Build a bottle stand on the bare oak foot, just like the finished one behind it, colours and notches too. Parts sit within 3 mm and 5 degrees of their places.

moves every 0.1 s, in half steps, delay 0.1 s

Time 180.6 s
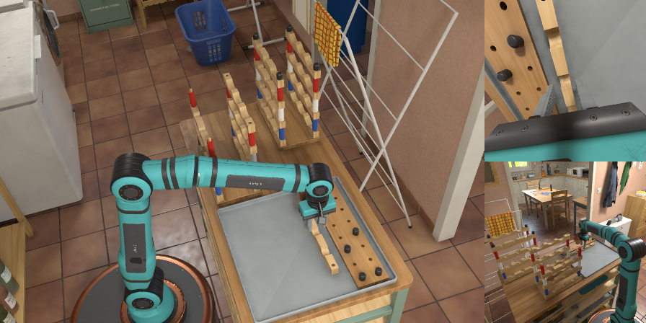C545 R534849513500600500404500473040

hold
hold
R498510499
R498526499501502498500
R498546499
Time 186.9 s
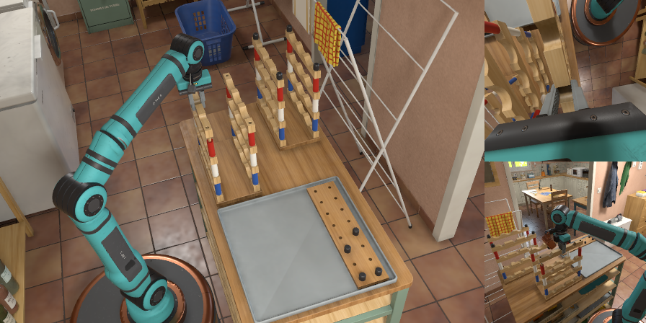C545 R442778594500600500404500473024

R499518498
R499516498
R497514497
R497514497
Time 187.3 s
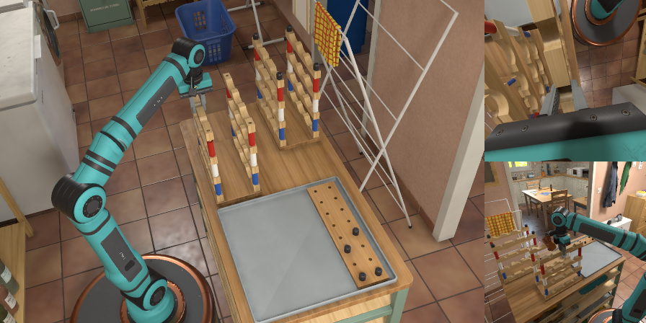C545 R443781594500600500404500473024

R496512499
R498512499
R498510499
R499508498
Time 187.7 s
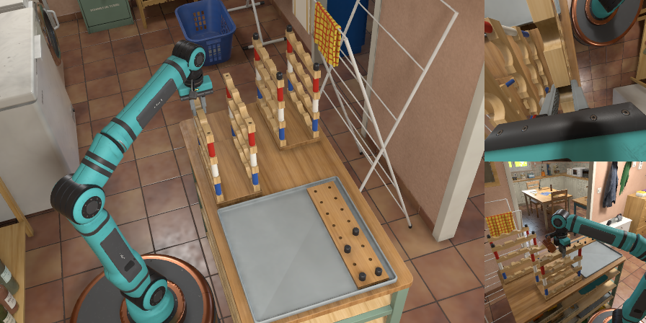C545 R443784594500600500404500473024

hold
hold
R499500498500500500515
R497496497
R497478497
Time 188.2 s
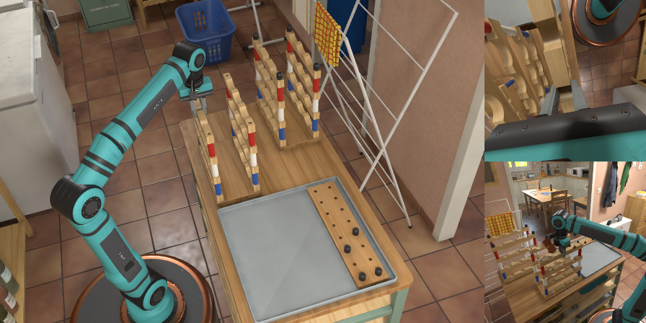C545 R443784594500600500404500473034

R497456497
R501434496
R510424493
R531430478
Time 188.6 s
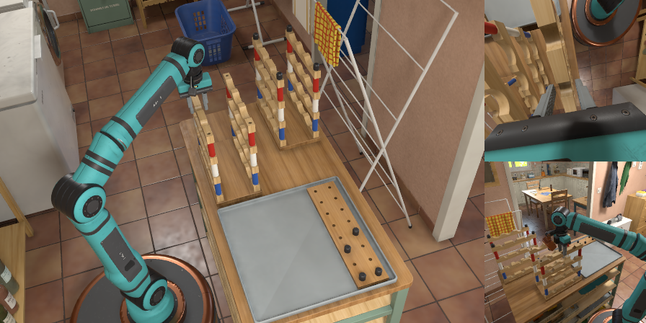C545 R443777593500600500404500473039

R554446461
R580464443
R598476432
R610490425
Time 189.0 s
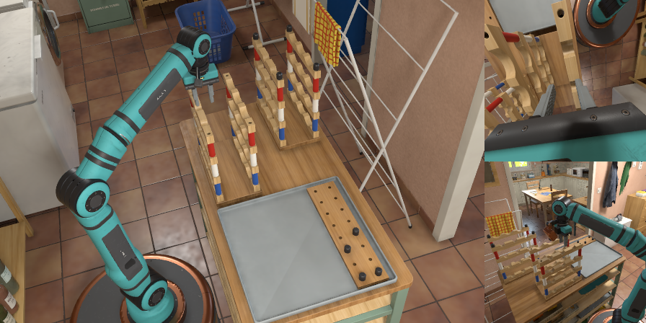C545 R453768587500600500404500473039

R613500421
R613508421
R611514421
R611522423
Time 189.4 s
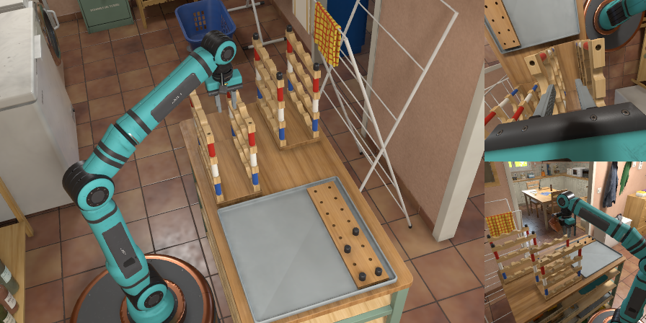C545 R473768574500600501404500473039

R611530423
R608542426
R605554427498500499503
R600564430
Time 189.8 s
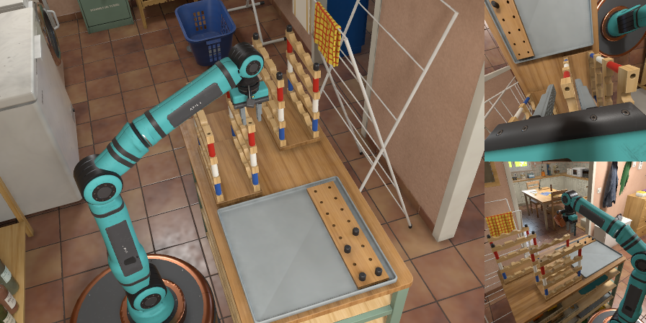C545 R494775560500600500404500473042

R598572432
R593578434
R590580436
R590582438
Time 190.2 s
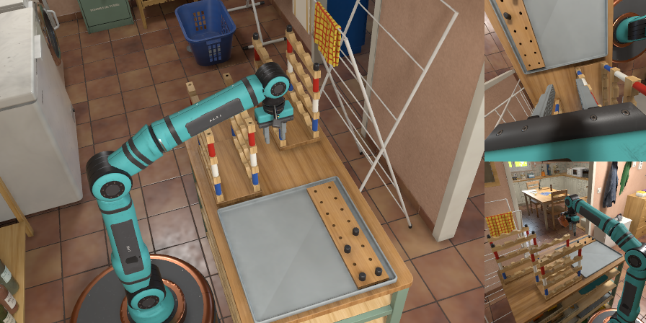C545 R509786550499600500404499473042

R590584438
R587584439
R587586439
R587584439
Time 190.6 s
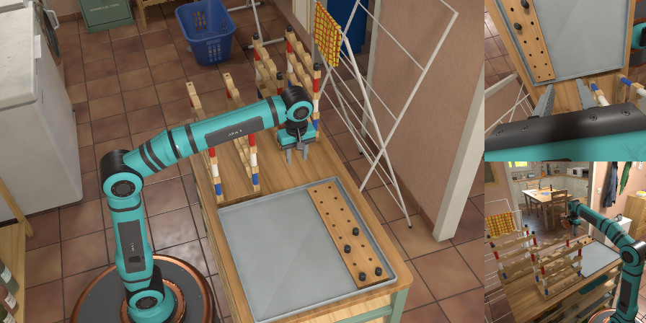C545 R525801539499600500404499473042

R587586439
R585584439
R586586439
R585584440
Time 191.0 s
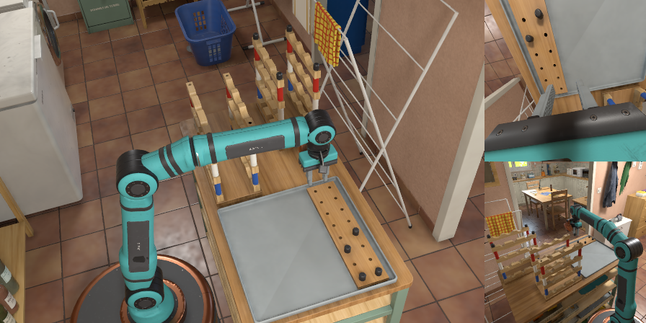C545 R540816529499600500404499473042

R587586441
R587586441
R585586440
R578584445
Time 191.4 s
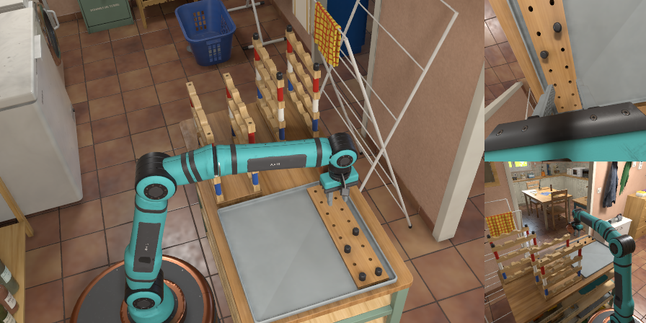C545 R556832519499600500404499473042

R567582454
R546572469
R523558484
R506532493
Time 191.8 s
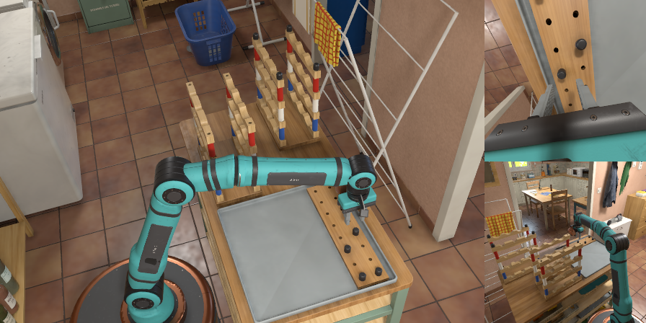C545 R567846512499600500404499473042

hold
R498502499
hold
hold
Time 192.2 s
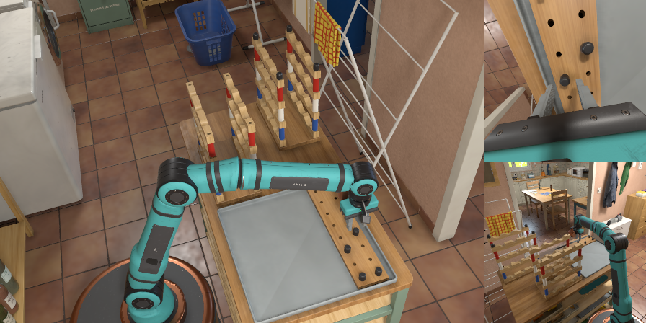C545 R567849511500600500404500473042

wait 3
R499496502
hold
hold
R498498499
hold
R498500499
R498516499502502501500
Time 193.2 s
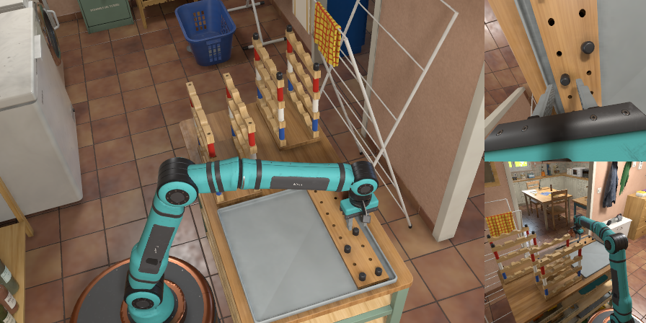C545 R567849511500600500404500473042

R498534499
R499546498
R499544498
R496530499
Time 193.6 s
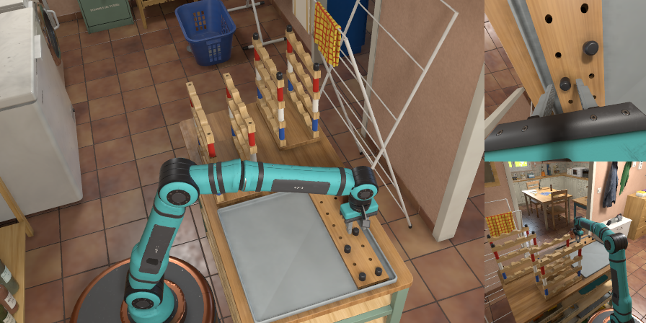C545 R567856511499600501403500474042

hold
hold
R498498499500500500460
R500498500500500500460
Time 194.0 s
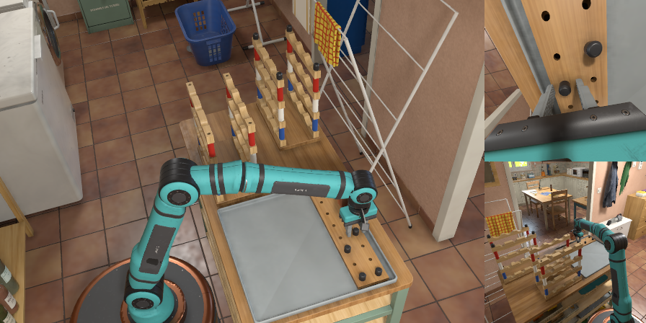C545 R567858511499600501403500474030

R500498500500500500470
hold
R498494499
R498480499
R496460501
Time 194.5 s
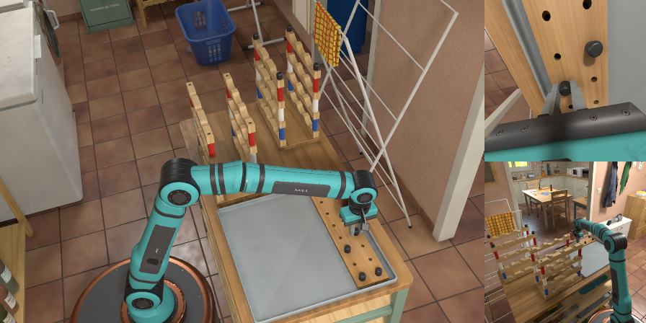C545 R567858511499600501403499474021

R488436505
R477420515
R456414532
R436414547
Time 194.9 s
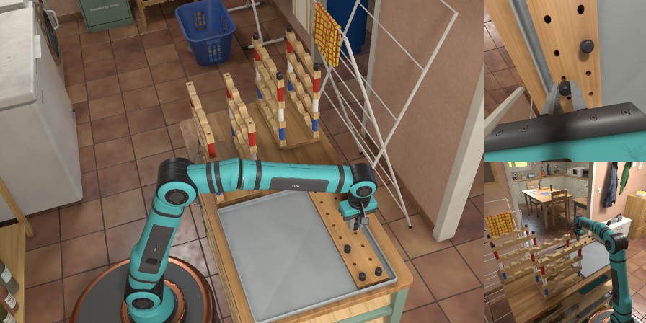C545 R565848513499600501403500474021

R422416560
R415420564
R415422568500500500500
R415424568
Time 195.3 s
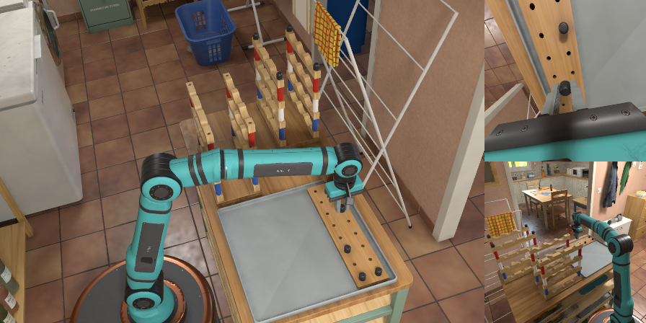C545 R552834523500600500403500474021

R415424570
R416424573
R416422573
R418424575
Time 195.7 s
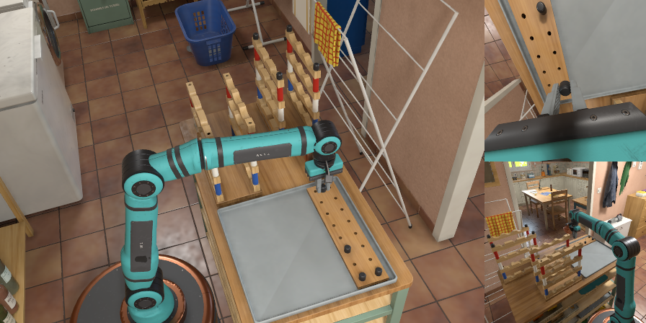C545 R538821535500600500403500474021

R420424576
R421424578
R422424581
R422426581
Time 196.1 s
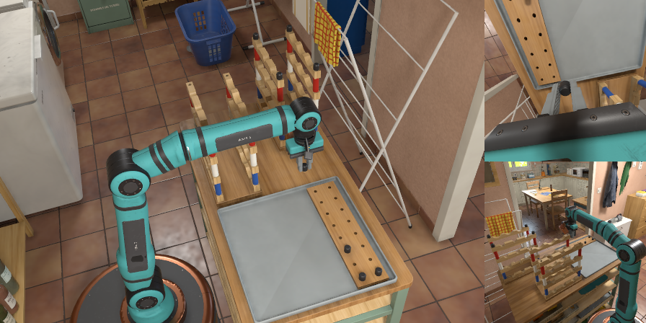C545 R524808549500600500403500474021

R424426581
R424426583
R426426584
R427428586
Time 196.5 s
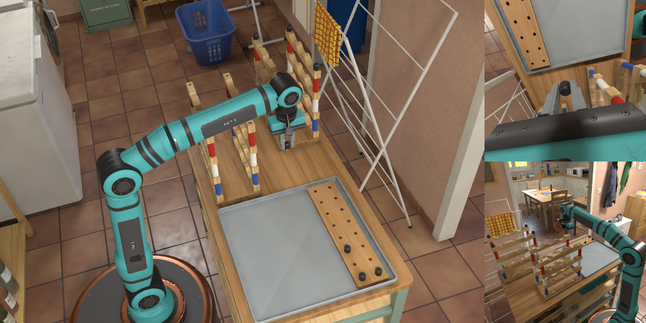C545 R510794565500600500403500474021

R429428587
R431430589
R430432591
R432434593
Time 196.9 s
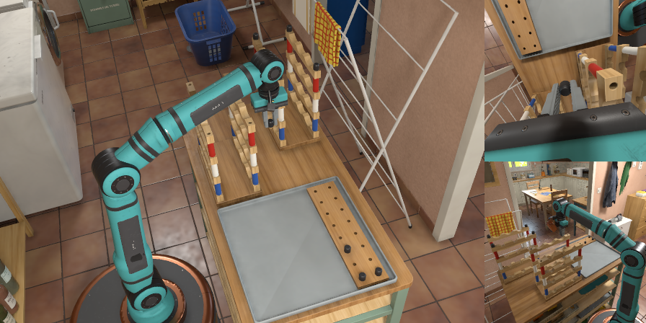C545 R500783579500600500403500474021

R432438598
R432444600
R433452604
R434456607
